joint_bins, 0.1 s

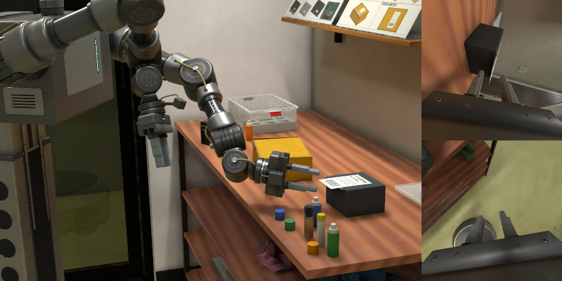R joints 114 3 -122 132 -72 -6 32, 418 -159 931, 26 -25 -93, 0 -97 26, 35. L joints 75 -12 -134 46 -9 -61 51, 778 -17 859, 99 4 -14, 14 1 99, 35. Torso joints 717. Base. Camera 1001 -1604 1406, -29 92 -26, 96 29 -3

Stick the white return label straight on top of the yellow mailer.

128 128 128 128 128 128 128 82 126 127 128 120 131 134 125 81 128 128 128 128
